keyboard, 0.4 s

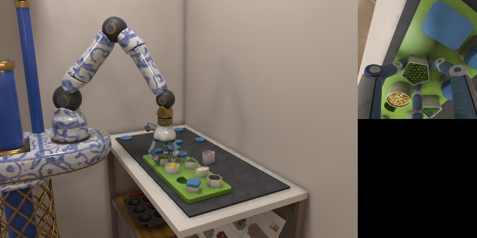R -58 492 1165, -3 100 1, 90 2 44, 42, tips 0 -30 147, 25 14 146, -24 14 146. Base. Camera 542, 0 27 96, 100 0 0

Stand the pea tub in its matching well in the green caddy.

> r15 w1 z6 thumb 0 -8 1 index 7 5 1 middle -6 5 1
